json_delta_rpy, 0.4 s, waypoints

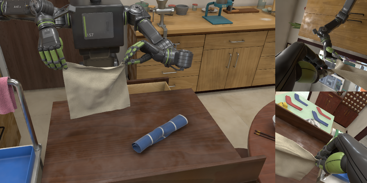R 596 -159 1085, 14 20 -97, 99 1 14, 0, tips 15 43 125, 22 53 126, 4 46 125, -12 47 122, -28 49 109. L 599 74 1087, 28 -91 -31, 56 42 -72, 0, tips 14 -40 125, 21 -52 126, 4 -45 125, -13 -47 122, -28 -49 110. Base. Camera 1435 -62 1496, -82 18 -54, 20 98 1

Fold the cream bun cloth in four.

{"right": {"position": {"x": 4.7, "y": -1.2, "z": -12.6}, "rotation": {"roll": -0.2, "pitch": 0.0, "yaw": 0.0}, "thumb": {"thumb_x": 1.4, "thumb_y": 11.1, "thumb_z": -3.9}, "index": {"index_x": -2.2, "index_y": -8.8, "index_z": -3.4}, "middle": {"middle_x": 0.3, "middle_y": -1.5, "middle_z": -0.4}, "ring": {"ring_x": 0.0, "ring_y": -0.1, "ring_z": 0.0}, "little": {"little_x": -0.1, "little_y": 0.5, "little_z": 0.0}}, "left": {"position": {"x": 4.2, "y": 0.9, "z": -13.0}, "thumb": {"thumb_x": 2.3, "thumb_y": -13.5, "thumb_z": -4.5}, "index": {"index_x": -1.2, "index_y": 9.2, "index_z": -2.8}, "middle": {"middle_x": -0.4, "middle_y": 0.9, "middle_z": -0.5}, "ring": {"ring_x": 0.0, "ring_y": 0.1, "ring_z": 0.0}, "little": {"little_x": 0.1, "little_y": 0.0, "little_z": 0.0}}, "base": {"forward": 0.2, "left": -0.2, "turn_left": 0.0}}
